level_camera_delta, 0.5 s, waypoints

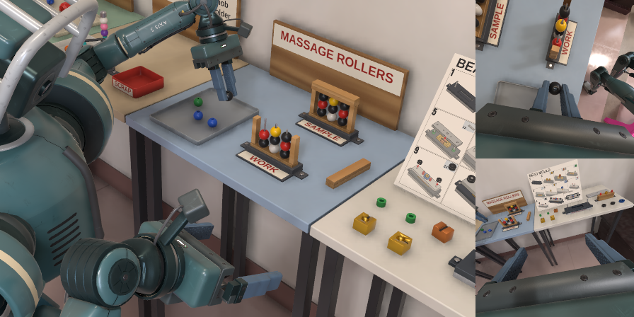R 22 546 619, 65 42 63, 69 0 -72, 110. L 7 699 1332, 27 93 -26, -67 -2 -74, 22. Base. Camera 820, 2 55 84, 100 -4 0

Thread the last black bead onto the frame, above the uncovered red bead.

R500500500 L579496443500504499479 B500500500
